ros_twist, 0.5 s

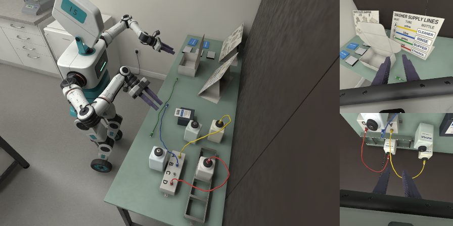R 553 -273 379, 79 -32 -53, 35 94 -4, 36. L 568 359 334, 78 33 -53, 36 -93 -4, 36. Base. Camera 665 -1038 1217, -4 65 -76, 99 11 5

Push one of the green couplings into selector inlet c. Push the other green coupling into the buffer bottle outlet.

right_twist: {linear: {x: -0.021, y: 0.019, z: -0.186}, angular: {x: -0.11, y: 0.12, z: -0.96}}
right_gripper: {position: 0.036}
left_twist: {linear: {x: 0.045, y: 0.016, z: -0.228}, angular: {x: 0.00, y: 0.11, z: 0.97}}
left_gripper: {position: 0.036}
cmd_vel: {linear: {x: 0.000, y: 0.000}, angular: {z: 0.000}}
